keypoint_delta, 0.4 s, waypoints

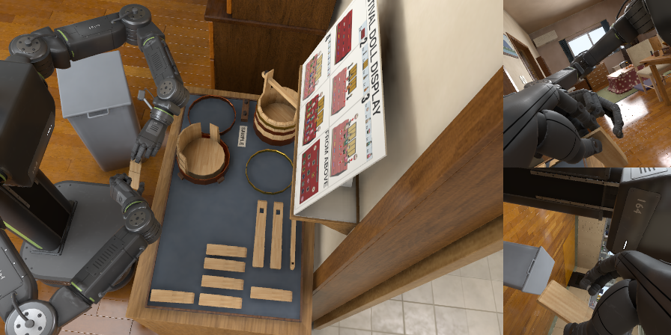R -269 1018 472, 15 55 82, -96 -11 24, 43, tips 13 12 105, 20 67 106, 5 67 105, -9 34 54, -18 32 49. L -253 974 529, -41 82 -41, 13 50 86, 2, tips 12 -30 105, 21 -45 106, 5 -46 106, -8 -34 48, -18 -35 43. Base. Camera 1183, 6 89 46, 100 -6 0

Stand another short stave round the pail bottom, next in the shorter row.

R510486429518544438549536473t500502500i500497500m500497500r500500500l501501500 L531479533524498478541505485t501487496i498506498m500507497r500499499l500501500 B500500500
